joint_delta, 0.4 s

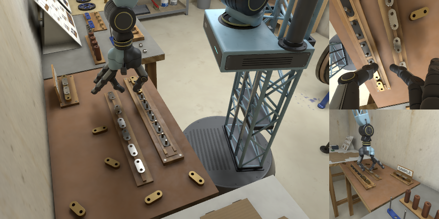R joints -27 28 -5 132 3 20 21, 495 170 80, 1 -2 -100, 100 -4 1, 30, tips 0 -28 176, 30 121 160, 0 25 178, -30 122 159. Torso joints 536. Camera 404 949 672, -4 -74 -67, -100 6 -1

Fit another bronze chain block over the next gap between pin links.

R368560398381639581833500t500500500i500504497m500500500r500502498
